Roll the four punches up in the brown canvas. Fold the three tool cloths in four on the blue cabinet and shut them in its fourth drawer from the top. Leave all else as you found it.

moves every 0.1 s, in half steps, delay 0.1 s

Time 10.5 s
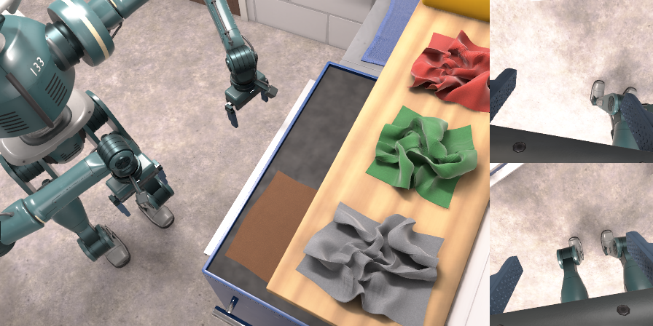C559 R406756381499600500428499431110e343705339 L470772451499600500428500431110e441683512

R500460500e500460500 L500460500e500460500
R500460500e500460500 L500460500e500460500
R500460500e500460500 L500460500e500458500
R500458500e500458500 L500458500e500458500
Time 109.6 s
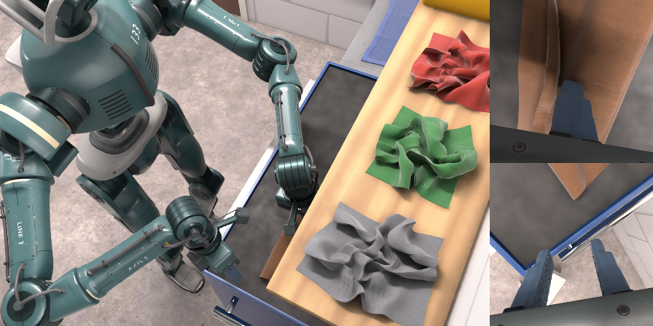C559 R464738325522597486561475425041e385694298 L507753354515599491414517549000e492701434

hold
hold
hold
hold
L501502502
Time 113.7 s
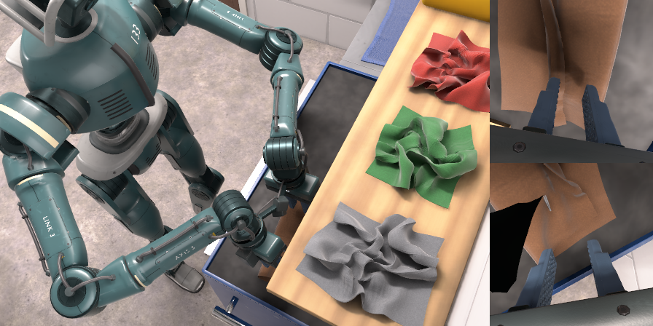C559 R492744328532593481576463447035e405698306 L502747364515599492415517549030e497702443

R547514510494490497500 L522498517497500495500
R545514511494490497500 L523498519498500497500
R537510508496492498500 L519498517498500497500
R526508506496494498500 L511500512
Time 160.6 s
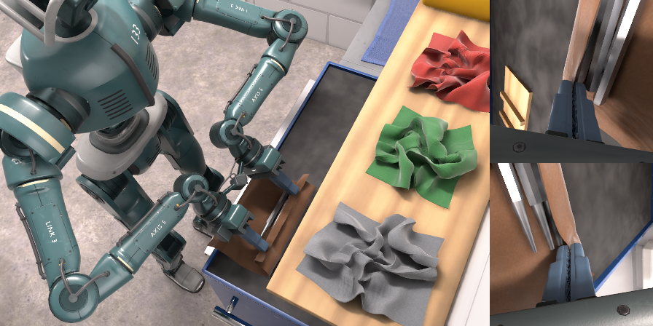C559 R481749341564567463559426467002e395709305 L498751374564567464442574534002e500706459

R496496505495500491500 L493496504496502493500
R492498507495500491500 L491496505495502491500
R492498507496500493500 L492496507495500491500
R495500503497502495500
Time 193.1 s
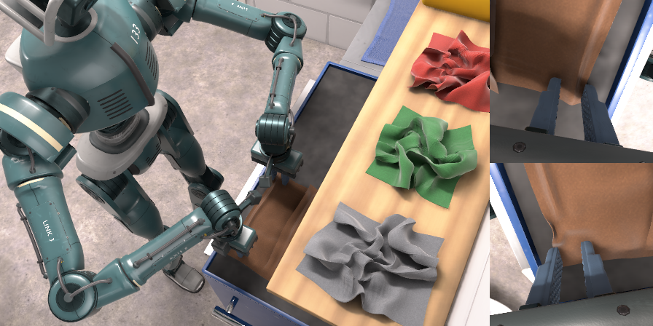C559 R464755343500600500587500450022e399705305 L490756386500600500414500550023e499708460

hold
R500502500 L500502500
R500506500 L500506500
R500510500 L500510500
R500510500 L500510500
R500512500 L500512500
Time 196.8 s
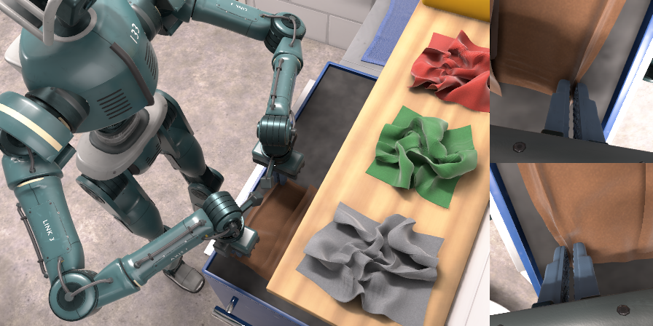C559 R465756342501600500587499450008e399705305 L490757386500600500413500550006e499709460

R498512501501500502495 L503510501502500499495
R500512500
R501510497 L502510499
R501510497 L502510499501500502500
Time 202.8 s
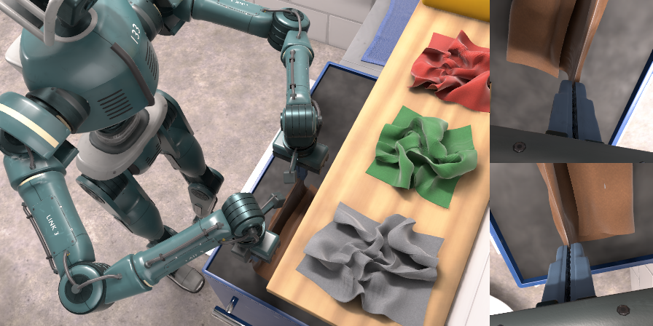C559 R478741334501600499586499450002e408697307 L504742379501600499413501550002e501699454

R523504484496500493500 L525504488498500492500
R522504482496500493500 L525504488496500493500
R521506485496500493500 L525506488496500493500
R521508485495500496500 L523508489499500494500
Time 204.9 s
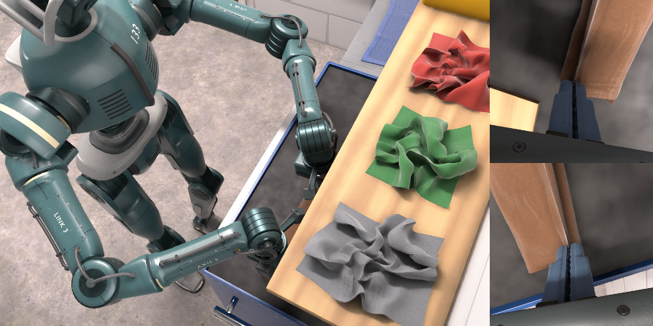C559 R493749325516598490585481451002e411700310 L518750371516598491415519549002e500701450

R509506495497500495500 L510504497497500495500
R507504496497500495500 L508504498497500495500
R505504497 L506504499
R503502498 L504502500501498497500
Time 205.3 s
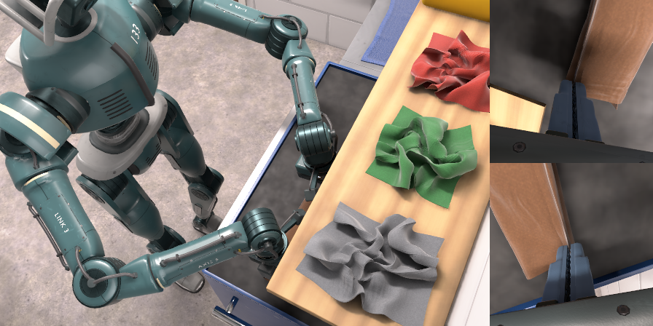C559 R494750325519597488584478451002e411701310 L520751370519598489415522549002e500701450

hold
L500500500
hold
R499500498500500500511 L500500500500500500511
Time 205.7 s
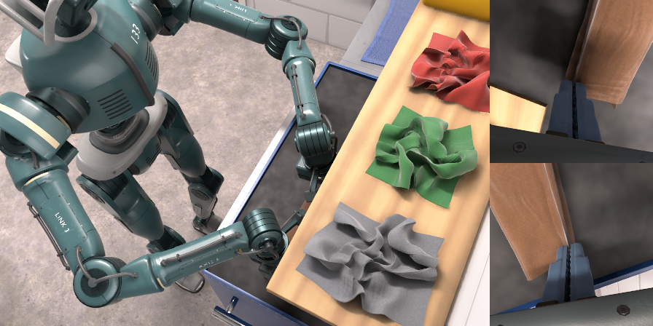C559 R495750325519597488584478451002e411701310 L520751370520597490415522548002e499701450

R501500497 L500500500498502501500
R502500499499500498500 L501500497
hold
hold
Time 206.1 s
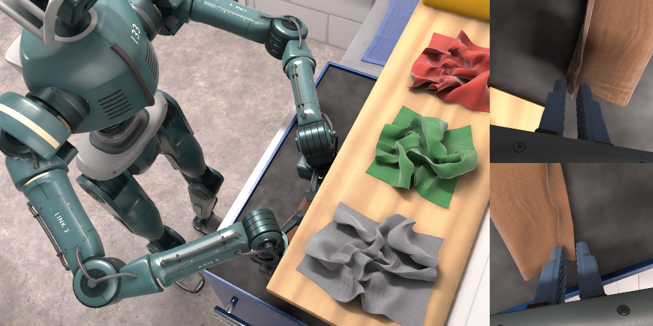C559 R495750324520597488584477451013e411701310 L520751369519597489416522549013e499701450

R500500500
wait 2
R505500497 L505502497497500499500
R510502494498498497500 L510504494496500498500
R516504491497498495500 L515504494497500495500
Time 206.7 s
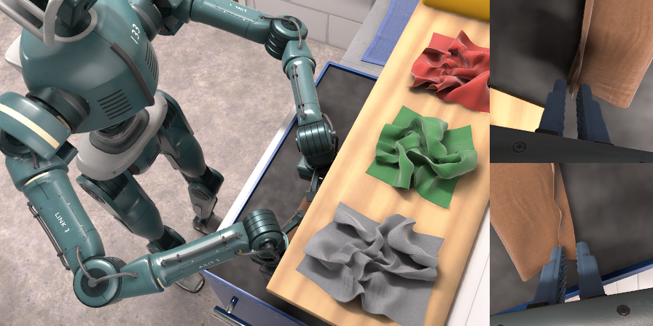C559 R496750324521597488584476452013e411701310 L521751369520597487416524548013e499701450

R517504490497500495500 L517504490496500493500
R517502493498500492500 L515502489496500493500
R512500493498500492500 L511500491496500493500
R507498496495500491500 L507498496495500491500
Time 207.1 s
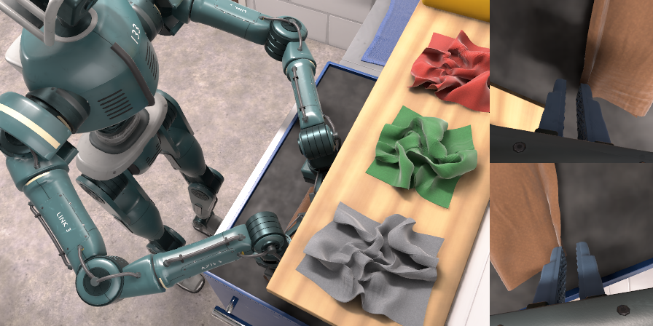C559 R499751322526596486583471453013e412701311 L525751367525595485417530547013e499701449

R503494498494500490500 L503494498494500490500
R502488499494500490500 L502488499494500490500
R502482499495500491500 L502482499494500490500
R502482499496500493500 L502482499496500493500
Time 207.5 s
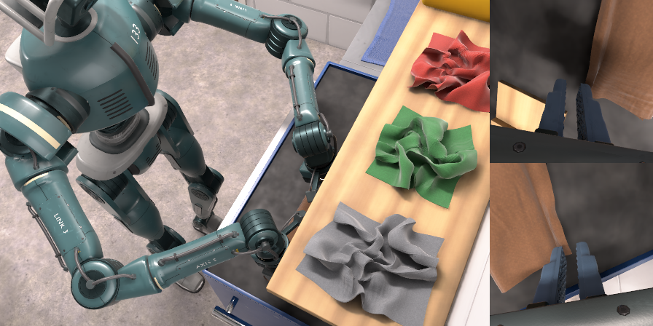C559 R500748321533593482580462454013e409701309 L525749366533592480420538546013e500702452

R502486499497500495500 L501486502497500495500
R500492500498500497500 L500492500
hold
hold
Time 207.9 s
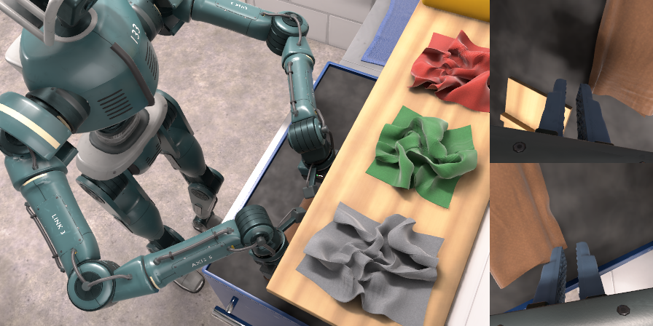C559 R500746321535591480579459455013e409701309 L525747366535591479421541545013e500701453

hold
R490498499501500502500 L493500495501500502503
R478496499502500503500e487490489 L482500489502500503496
R466494501502502503500 L473500481506500506500
R460492502503500505500 L468502477507500508497e493490467
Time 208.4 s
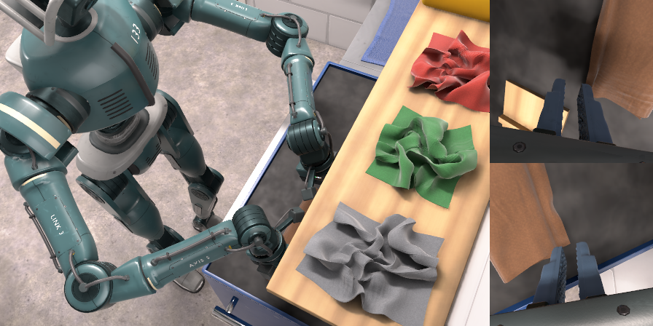C559 R497746321534592481580461454013e406699307 L523747365533592480420539546008e499701449

R458492508504500507500 L465502476505500509500
R459492512504500507506 L465502476505500509500
R462494518506500510500 L468502477506500510500
R462496522508500514513 L471506478508500514495
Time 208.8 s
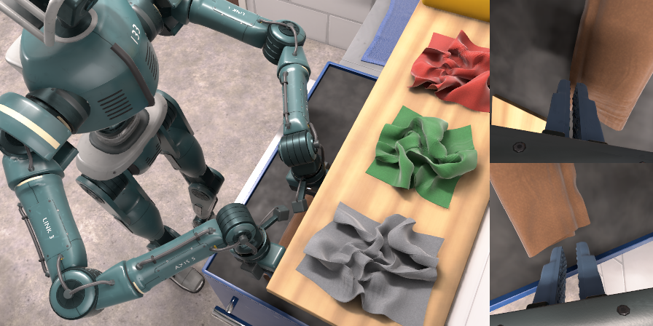C559 R487744323529594483582466453018e401699304 L515748359527595485418531548005e497700442

R461496525509500516500 L471512478509500516500
R462496527509500516504 L472514479508500514500
R470496524508500514500 L478514485506500510500
R481498518506500510500 L485512490505500509500
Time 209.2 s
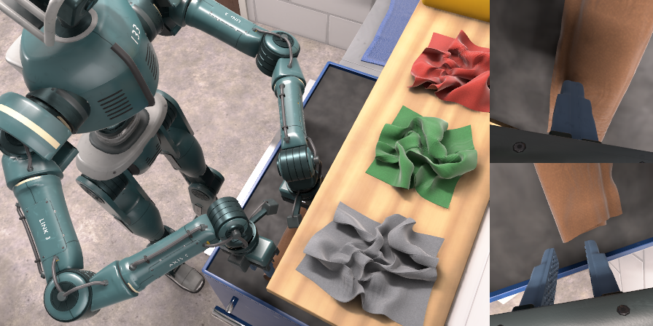C559 R479743329518598490585479451030e400699304 L509750355517598491415519549000e493700434

R493500511
R498500504
L500500500
hold
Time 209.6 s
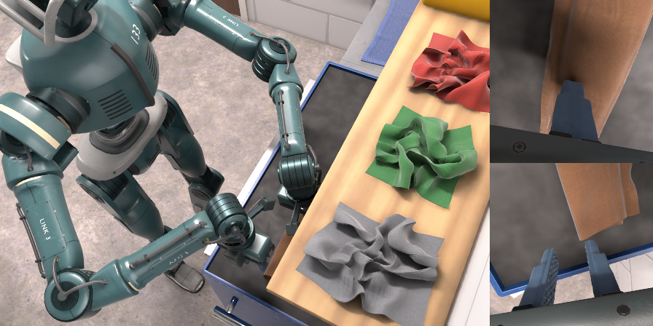C559 R477743331515598492585483451030e400699304 L508751354514599492414516549000e492700433

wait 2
L502502499
L502504499
L500506500
L500506500
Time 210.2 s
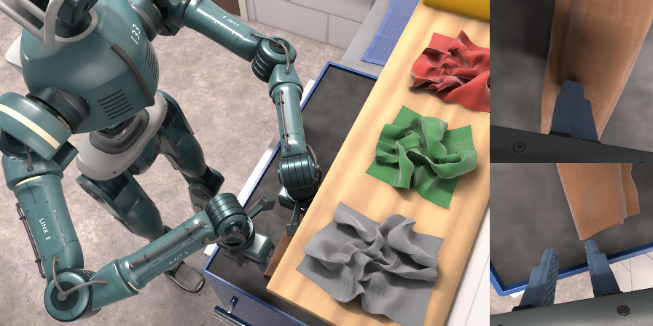C559 R477743331515598492585483451030e400699304 L508752354514599492414516549000e492700432

L500506500
L499506498
L500506500
L500506500
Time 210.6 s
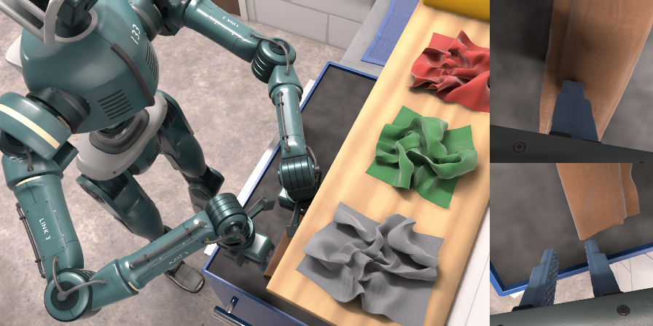C559 R477743331515598492585483451030e400699304 L508753353514599492414516549000e492701432

L500506500
L500500500
hold
hold
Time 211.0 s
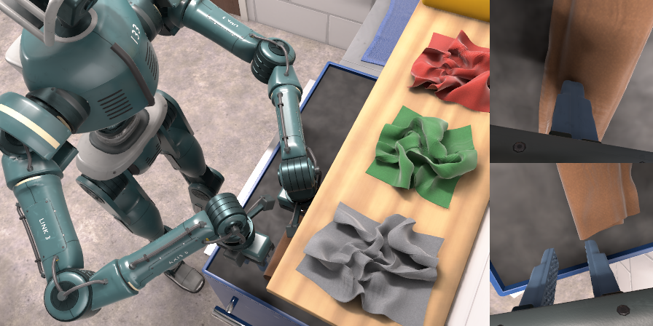C559 R477743331515598492585483451030e400699304 L508753353514599492415516549000e492701432

hold
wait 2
L498500501
hold
L495502503501500502500
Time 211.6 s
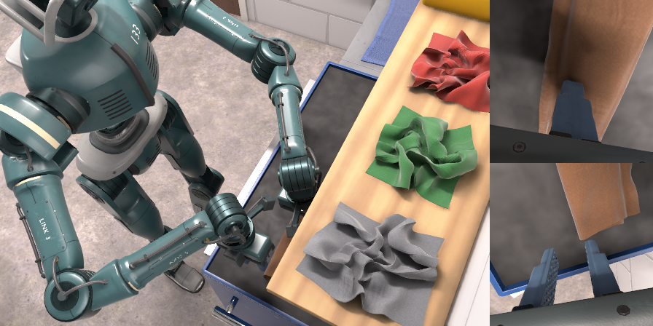C559 R477743331515598492585483451030e400699304 L507753354514599492414516549000e492701432

L493504504
L491504505502500503500
L490506506
L490506506502500503500
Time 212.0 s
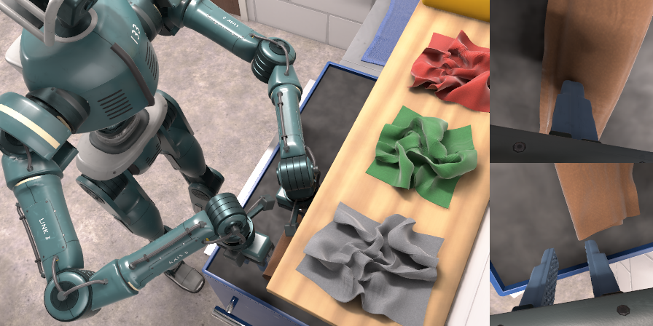C559 R477743331515598491585483451030e400699304 L506753354512599493414514549000e492701433

L490504506502500503500
L490504506502500503500
L490504506502500503500
L490504506502500503500
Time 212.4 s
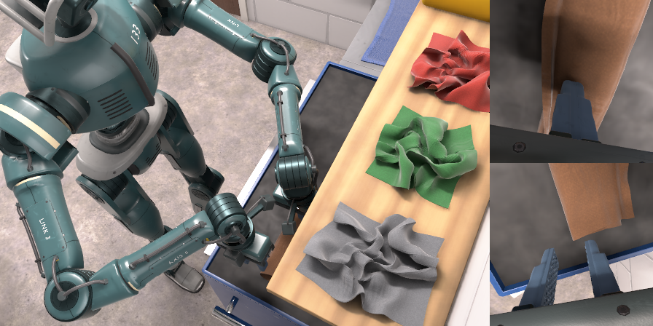C559 R477743331515598492585483451030e400699304 L504753356510599494414511550000e492702434

L491504505502500503500
L491502505502500503500
L490502506502500503500
L490504506502500503500
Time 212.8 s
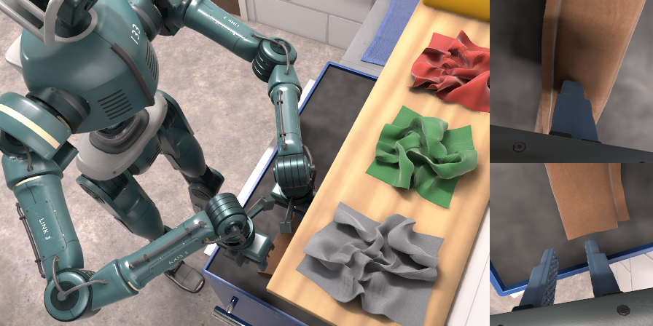C559 R477743331515598492585483451030e400699304 L502753357507600496414509550000e492702434

L491504505502500503500
L491504505
L493504504501500502500
L495504503
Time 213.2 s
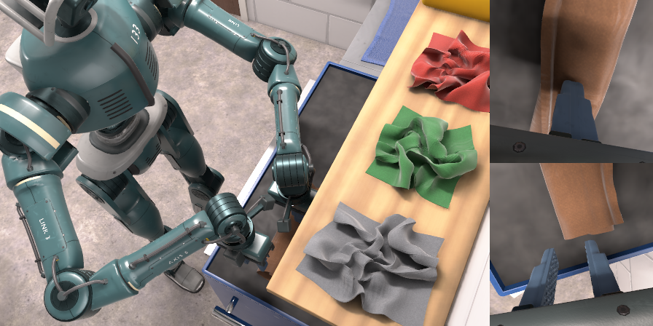C559 R477743331515598492585483451030e400699304 L500753358506600496414507550000e492703435

L497504502501500502500
hold
hold
hold
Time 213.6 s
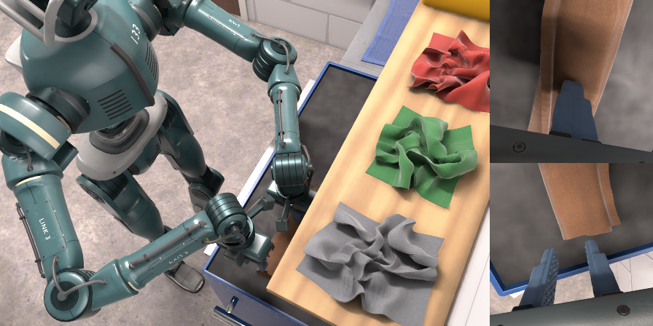C559 R477743331515598492585483451030e400699304 L499753358505600497414506550000e492703435

hold
hold
L498502501
L495504503
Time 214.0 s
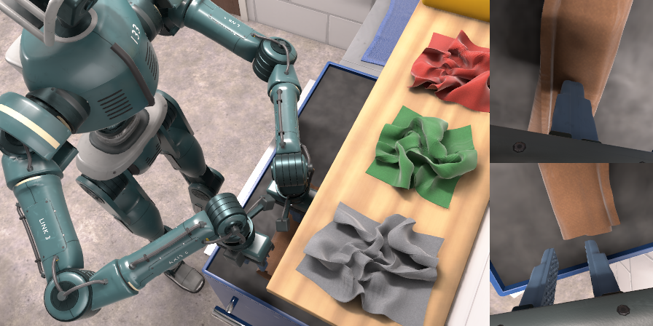C559 R477743331515598492585483451030e400699304 L499753358505600497414506550000e492703435

L491504505501500502500
L490502506
L490502506504500502500
L490502506
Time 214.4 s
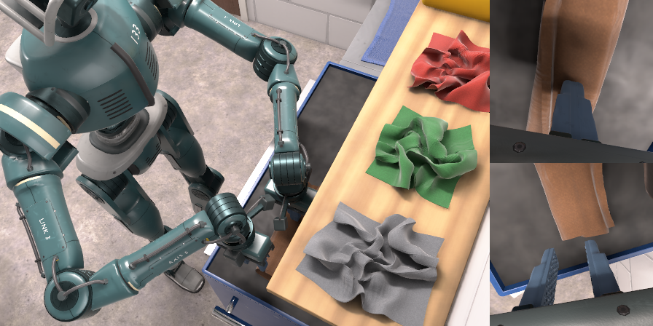C559 R477743331515598492585483451030e400699304 L498753360504600498414504550000e492703436

L490502503501500502500
L491502505
L490504506501500502500
L490504506502500503500
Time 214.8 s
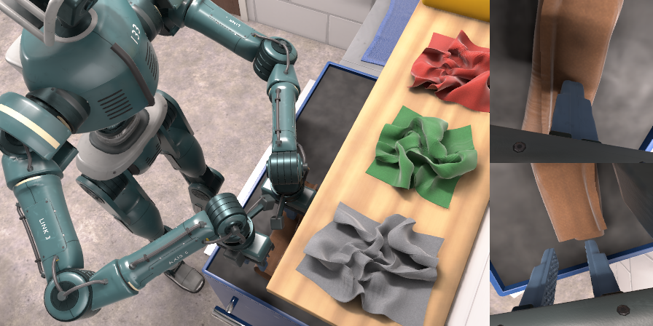C559 R477743331515598492585483451030e400699304 L495753361503600499413503550000e493704436

L490502506
L489502504
L490502506501498502500
L491502505
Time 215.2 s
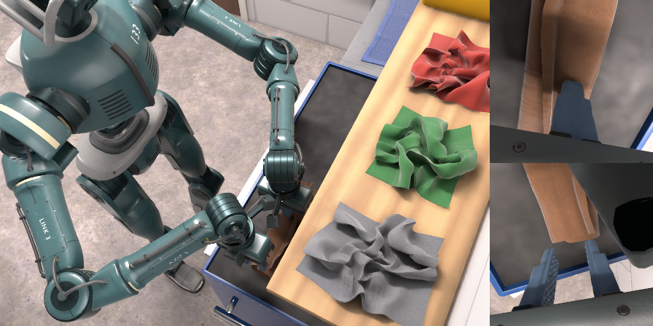C559 R477743331515598492585483451030e400699304 L493753362501600500413501550000e493705437

L493502504501500502500
L495502503
hold
hold
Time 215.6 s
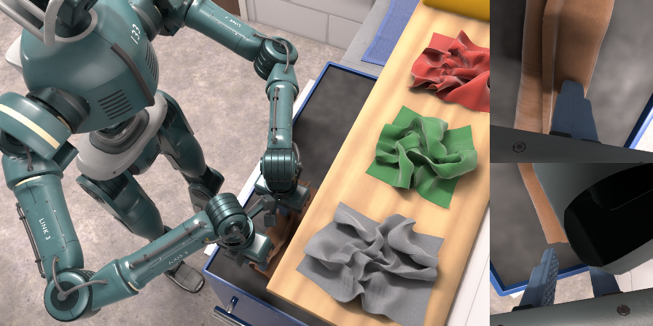C559 R477743331515598492585483451030e400699304 L492753363500600500413500550000e493705437

hold
hold
hold
hold
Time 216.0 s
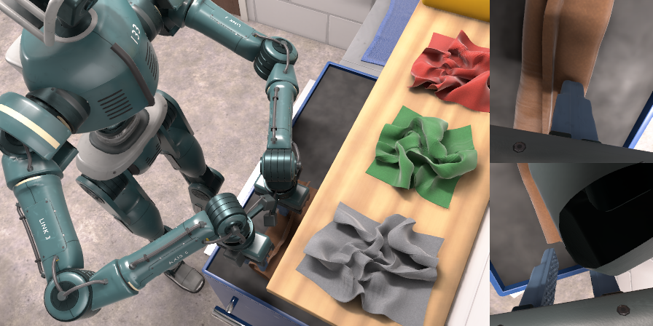C559 R477743331515598492585483451030e400699304 L492753363500600500413500550000e493705437

hold
hold
hold
hold
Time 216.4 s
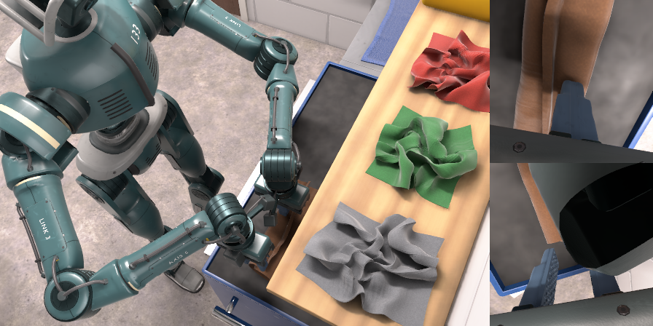C559 R477743331515598492585483451030e400699304 L492753363500600500413500550000e493705437

R507502505501500502500 L502492499
R515504514503500505500 L503480501500500500514
R522508522504500507500 L507478505
R528510528505500509503 L510484510500500500533
